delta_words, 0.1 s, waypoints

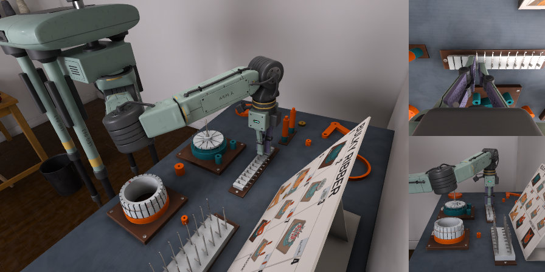R 128 464 595, -1 100 0, -61 0 -79, 6. Base. Camera 516, -6 55 83, 99 11 0

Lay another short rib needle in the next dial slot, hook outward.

R right 3 down 11 near 1 tipright 1 open 2 B501500501
